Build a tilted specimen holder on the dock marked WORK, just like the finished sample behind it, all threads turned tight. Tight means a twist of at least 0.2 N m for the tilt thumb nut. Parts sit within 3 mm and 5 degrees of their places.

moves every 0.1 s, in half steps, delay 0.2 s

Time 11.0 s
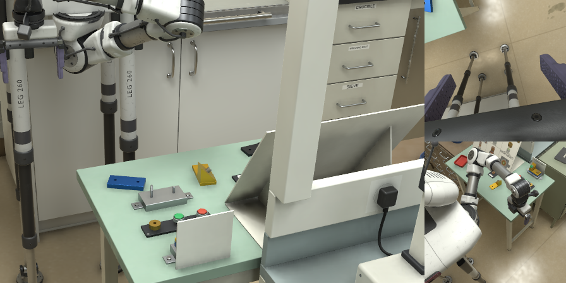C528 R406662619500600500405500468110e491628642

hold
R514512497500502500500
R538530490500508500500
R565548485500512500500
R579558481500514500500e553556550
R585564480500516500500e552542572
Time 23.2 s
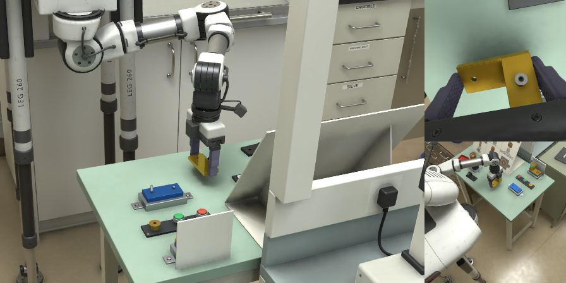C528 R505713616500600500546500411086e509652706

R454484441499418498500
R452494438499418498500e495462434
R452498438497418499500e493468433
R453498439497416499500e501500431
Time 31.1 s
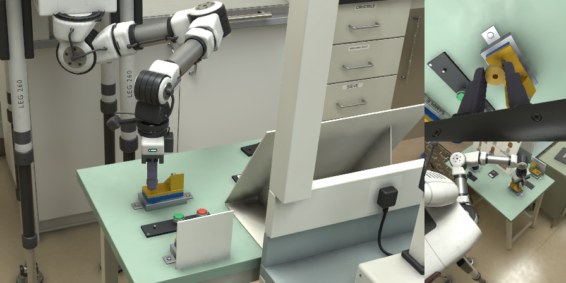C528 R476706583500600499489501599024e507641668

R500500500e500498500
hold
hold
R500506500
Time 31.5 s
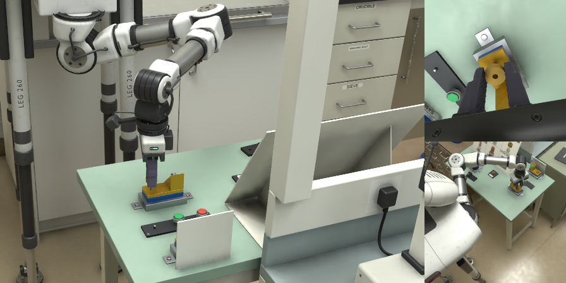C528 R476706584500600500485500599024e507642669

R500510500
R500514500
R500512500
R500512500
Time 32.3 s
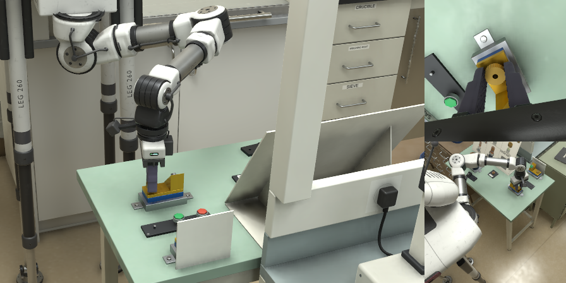C528 R476709584500600500485500599024e508644669

R500502500500586500500
R500502500500612500500
R500502500501614502500
R500502500501614502500e508534498
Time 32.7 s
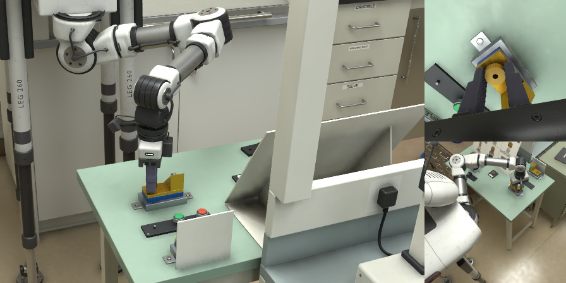C528 R476710584500600500512500599024e508645669

R500502500501614502500
R500502500500614500500
R500502500500614500500
R500502500500614500500
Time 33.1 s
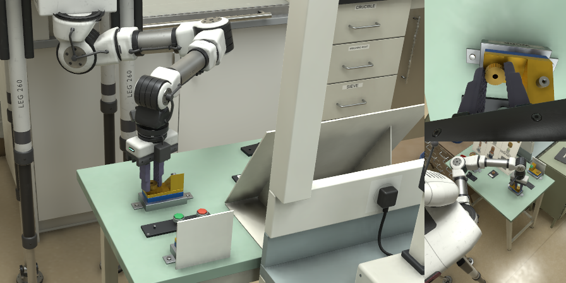C528 R476710584500600500573500569024e510651669

R500502500501612502500
R500502500501612502500
R500502500500614500500
R500502500500614500500
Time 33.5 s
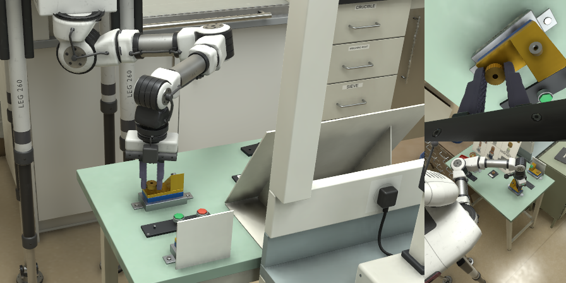C528 R476710584500600500599500487024e510655668

R500502500502614499500e503522496
R500502500502612499500
R500502500501612502500
R498502501501612502500
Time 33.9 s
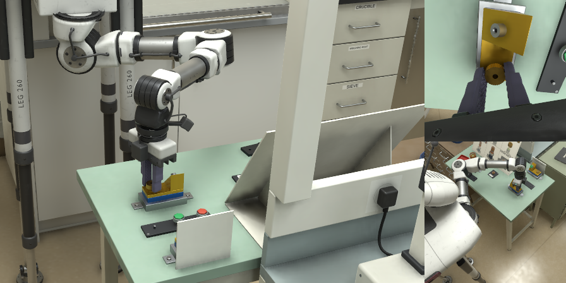C528 R476710584500600500561500421024e511658668

R498502501503614501500
R498502501502614499500
R498502501501614502500
R498502501501614502500
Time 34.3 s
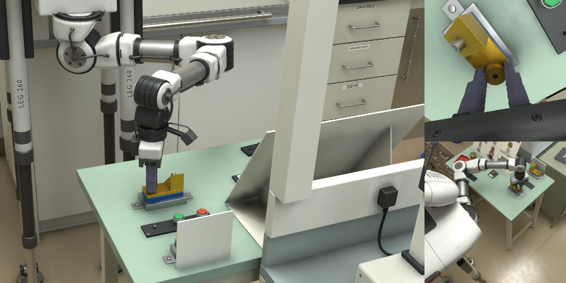C528 R476710584500600500487500401024e511661667

R498502501503614501500e501516497
R498502501502612499500
R498502501500612500510
R498502501500614500507
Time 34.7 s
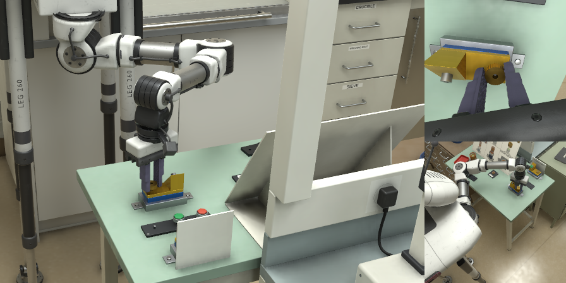C528 R476710584500600500421500439024e511664667

R498502501503606501500
R498502501503570501500
R500502500
hold
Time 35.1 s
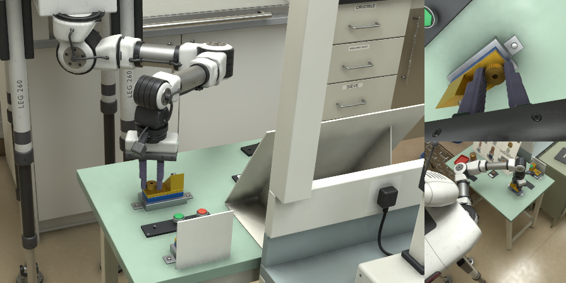C528 R476710584500600500401500512029e511666667

hold
hold
hold
hold
R500500500499454498500
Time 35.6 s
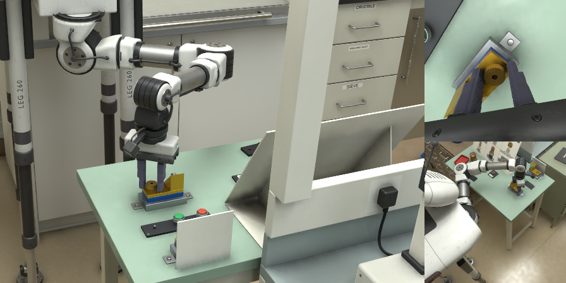C528 R476710584500600500403500524031e511666667

R500500500499408498500e500496500
R500500500499382498500
R500500500498380501500
R500500500498380501500
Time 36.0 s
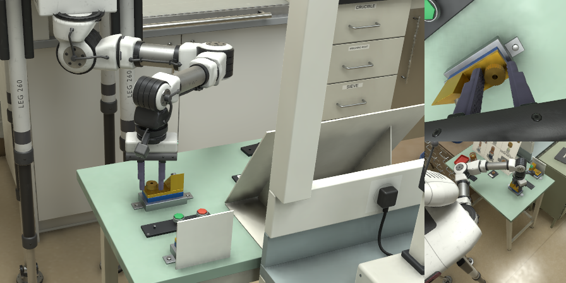C528 R476710584501600500401501484031e511666667

R500500500500380500500
R500500500500380500500
R500500500500380500500
R500500500500380500500
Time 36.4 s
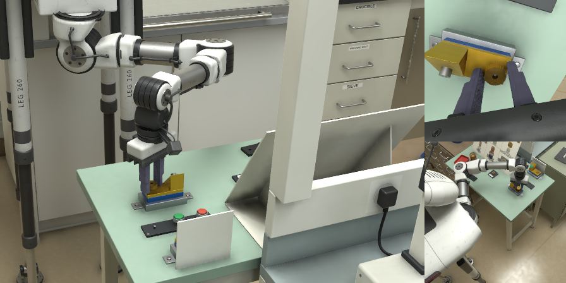C528 R476710584500600500446500416031e511664667

R500500500499380498500
R500500500499380498500
R500498500499380498500e499490503
R500500500498380501500
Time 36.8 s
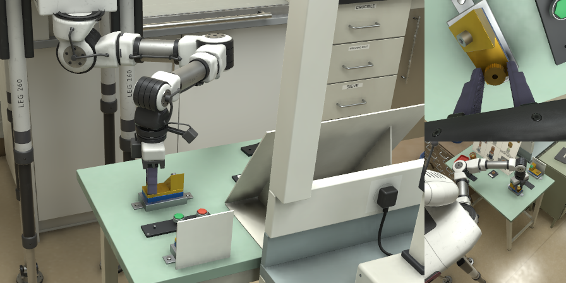C528 R476710584500600500526500403031e511660667

R500500500498380501500
R500500500500380500500
R500500500500380500500
R500500500499380498500
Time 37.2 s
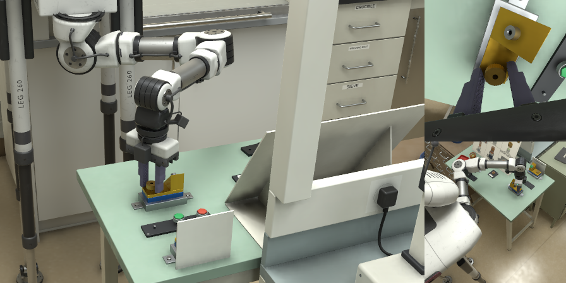C528 R476710584500600500589500454031e511658668

R500500500499380498500
R500500500500380500500
R500498500498380501500
R500500500500380500500
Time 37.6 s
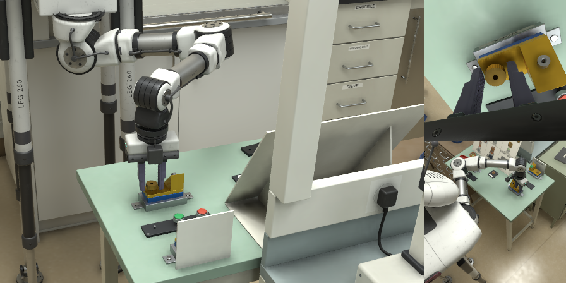C528 R476710584500600500594500535031e510653668

R500500500499380498500e497480502
R500500500499380498500
R500500500500380500500
R500500500500380500500
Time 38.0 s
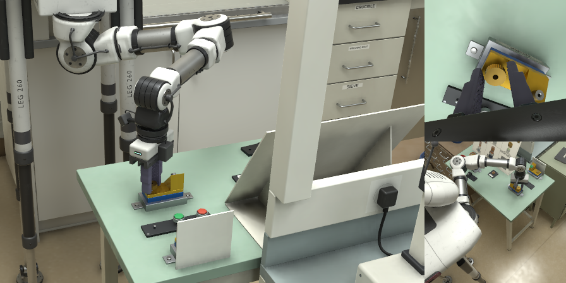C528 R476710584500600500537500593031e509649669

R500500500500378500487
R500498500499380498500
R500498500499396498500
R500500500500472500500
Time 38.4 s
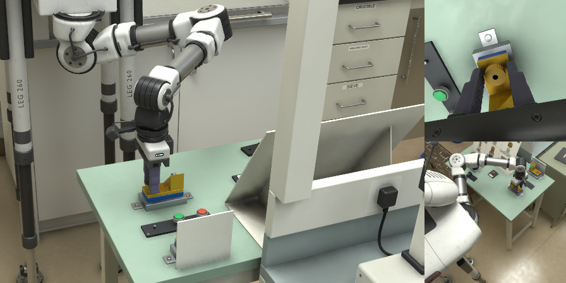C528 R476710584500600500455500589031e507643669

R500500500501558502500
R500500500501610502500e513536502
R500500500500620500492
R500500500500620500500
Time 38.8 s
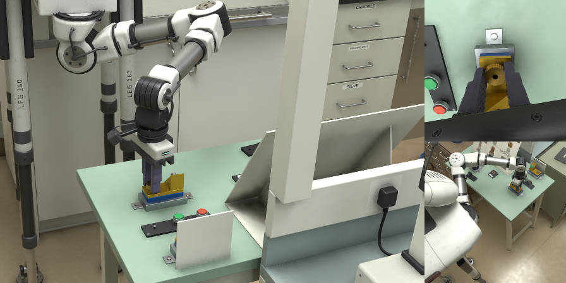C528 R476710584500600500452500588024e507641669

R500500500501620502500
R500500500501620502500
R500500500501620502500e507530501
R500500500500620500500
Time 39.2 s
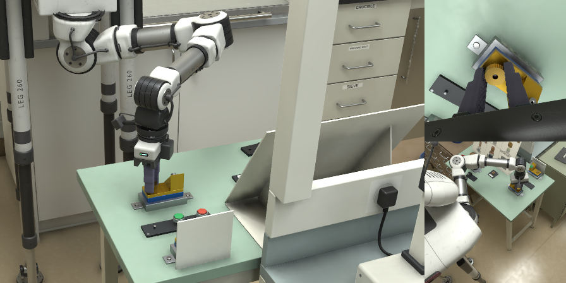C528 R476710584500600500524500597024e509647669

R500500500500620500500
R500500500500620500500
R500500500500620500500
R500500500501620502500e503528494
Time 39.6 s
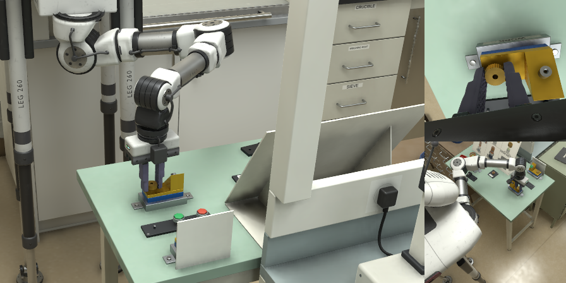C528 R476710584500600500592500539024e510652669

R500500500503622501500
R500500500502622499500
R500500500500620500500
R500500500501620502500
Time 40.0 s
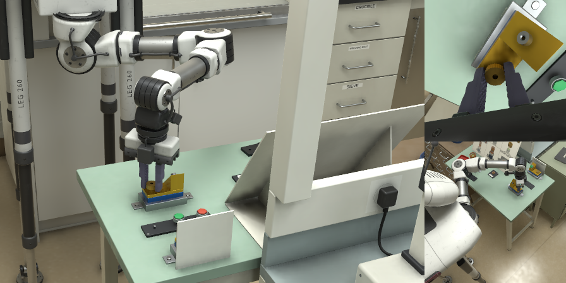C528 R476710584500600500590500457024e510657668

R500500500501620502500
R500500500501620502500
R500500500501620502500
R500500500500620500500
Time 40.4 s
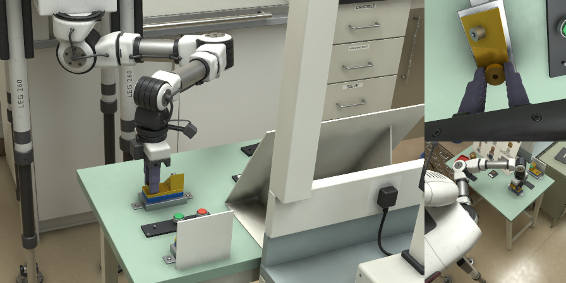C528 R476710584500600500529500404024e511660668

R500500500500620500500e501518497
R500500500502620499500
R498500501502620499500
R498500501503622501500
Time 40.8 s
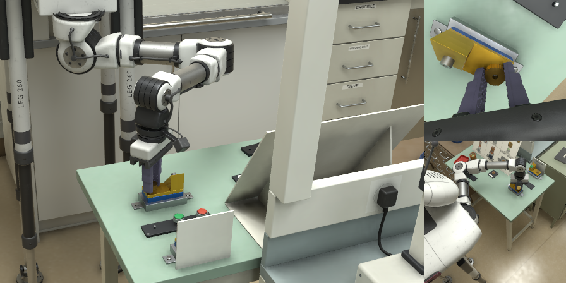C528 R476710584500600500458500409024e511663667

R500500500503622501510
R500500500501620502508
R500500500500612500500e500518496
R500502500500574500500
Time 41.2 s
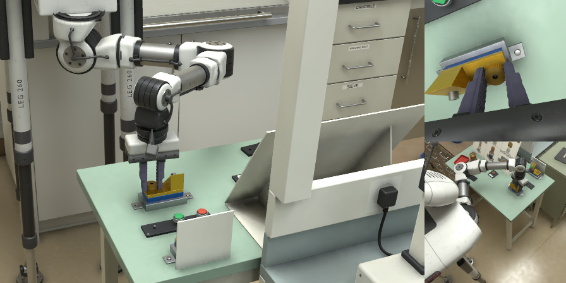C528 R476710584500600500402500481024e511665667

hold
hold
R500498500500500500500
hold
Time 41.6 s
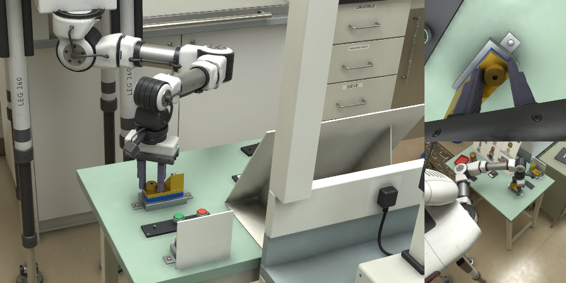C528 R476710584500600500403500524032e511668667

hold
hold
R500500500500454500500e499462503
R500500500500408500500
R501498502499382498500
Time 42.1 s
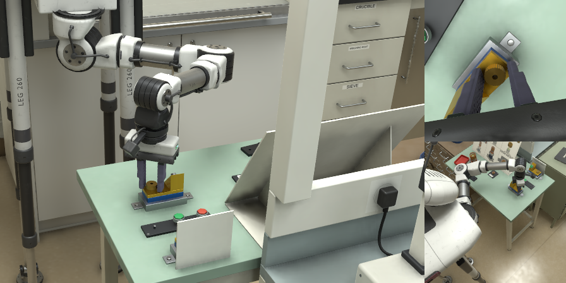C528 R476710584500600500403500524032e511668667

R498502501500380500500
R500500500500378500500
R500500500500380500500
R500500500499380498500
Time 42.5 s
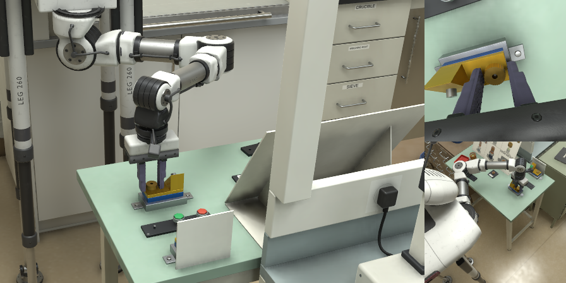C528 R476710584500600500411500455032e511661667

R500500500499380498500
R500500500500380500500
R500500500498380501500
R502500499498380501500
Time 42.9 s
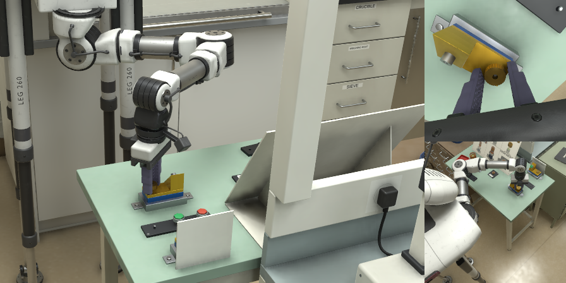C528 R476710584501600500474500403032e511658667

R500500500499380498500
R500500500500380500500
R498498501500380500500e495472503
R500498500499380498500
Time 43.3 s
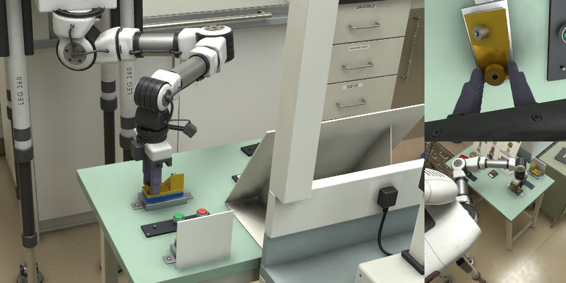C528 R476710584500600500545500411032e510655668

R500500500499380498500
R500500500497380499500e499494503
R501500502498380501500
R500500500498380501500
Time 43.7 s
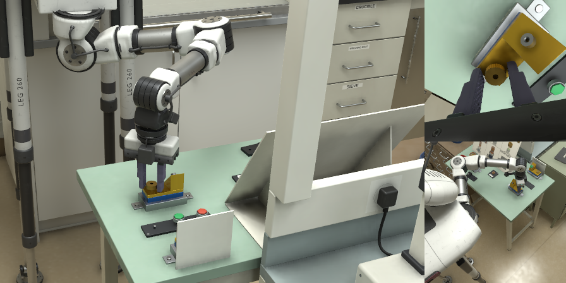C528 R476710584500600500599500484032e509649668

R502500499500378500500
R500500500500378500500
R500500500500380500500
R500500500500380500500
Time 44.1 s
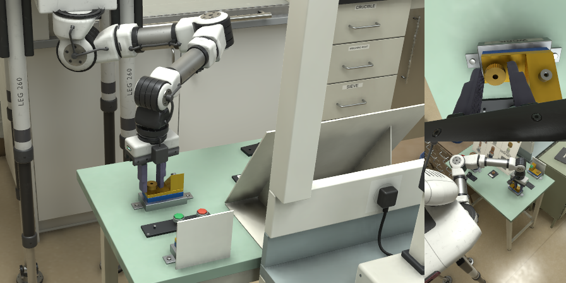C528 R476710584500600500578500562032e509647669

R500500500499380498500e492476498
R500498500499380498500
R500500500500380500486
R502500499500380500500
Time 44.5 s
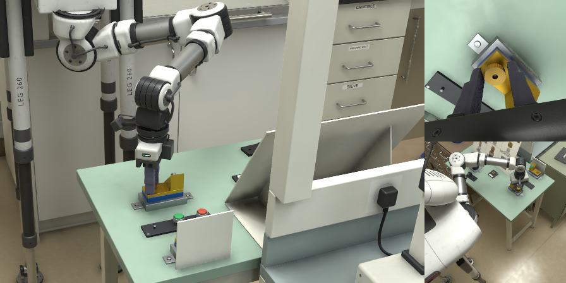C528 R476710584500600500506500600032e507641669

R500500500500396500500
R500498500500474500500
R498498501500558500500
R500500500500608500500
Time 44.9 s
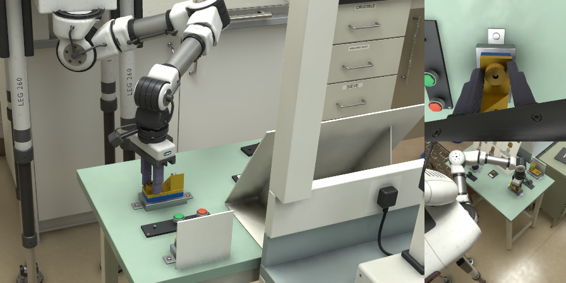C528 R476710584500600500432500573032e505635669

R500500500500620500500
R500500500501620502492e513540499
R500500500501620502500
R500500500501620502500
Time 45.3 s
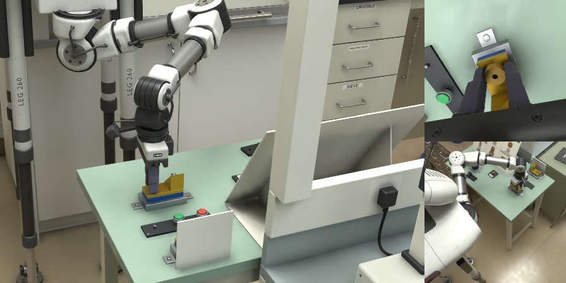C528 R476710584500600500482500598024e507639669

R500500500500620500500
R500500500500620500500
R498500501500622500500
R498500501501622502500
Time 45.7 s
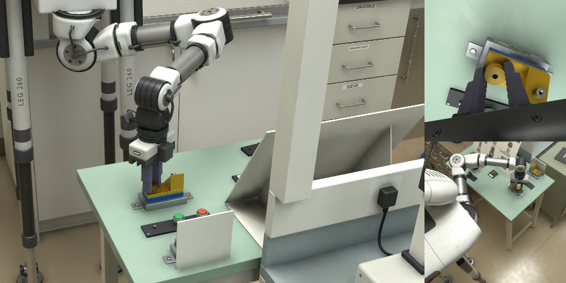C528 R476710584500600500561500580024e509645669

R498500501501620502500
R500500500501620502500
R500500500500620500500e504530495
R500500500500620500500
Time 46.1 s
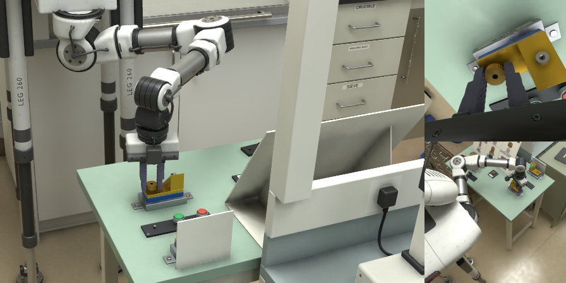C528 R476710584500600500598500518024e510650669

R500500500500620500500
R500500500500620500500
R500500500500620500500
R500500500503620501500
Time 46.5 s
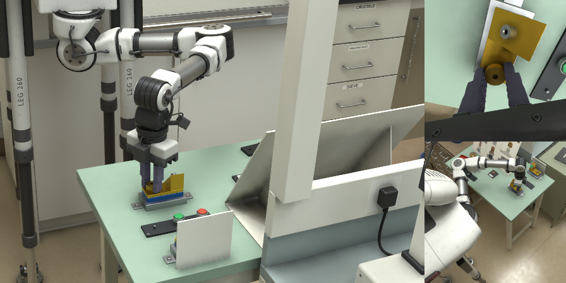C528 R476710584500600500573500431024e510655668

R500500500503620501500
R500502500500620500500
R500502500500622500500
R500502500501622502500
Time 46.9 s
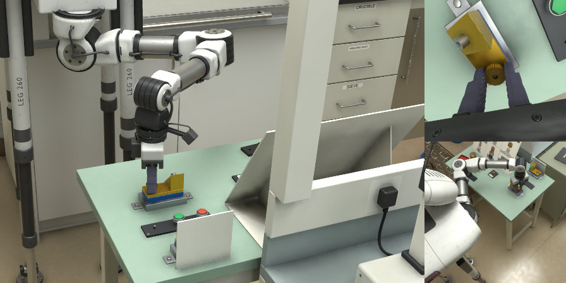C528 R476710584500600500498500400024e511658668

R498500501503620501500e501518497
R498502501502620499500
R498502501500620500510
R500502500500620500507
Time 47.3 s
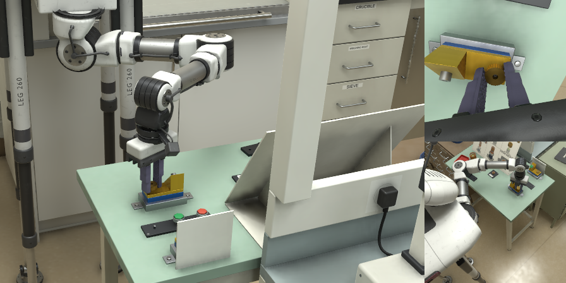C528 R476710584500600500424500435024e511661668

R500502500502612499500
R500502500502574499500
R500502500500532500500
R500500500500506500500
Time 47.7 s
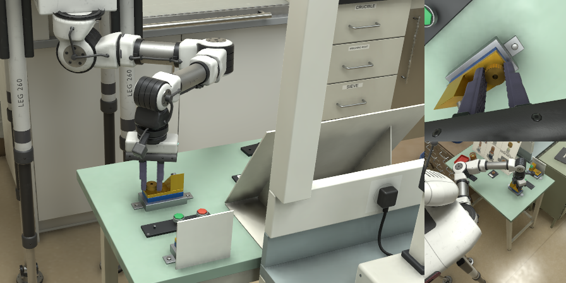C528 R476710584500600499401500510024e511663667

R500500500
hold
hold
hold
R500500500500454500500
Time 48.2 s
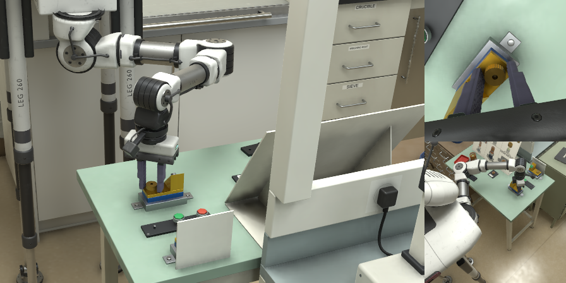C528 R476710584500600500403500524031e511664667

R500500500500408500500
R500500500500382500500
R500500500500380500500e500494500
R500500500500378500500
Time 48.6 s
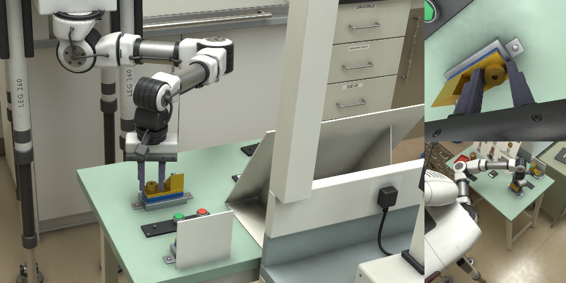C528 R476710584500600500401500485031e511663667

R500500500499380498500
R500500500499380498500
R500500500500380500500
R500500500498380501500
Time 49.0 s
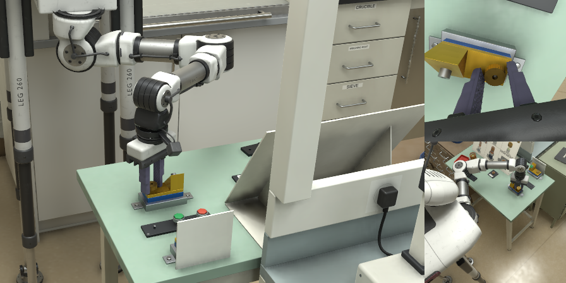C528 R476711584501600500445501416031e511661667

R500500500497380499500
R500498500499380498500
R500498500500380500500
R500500500500380500500
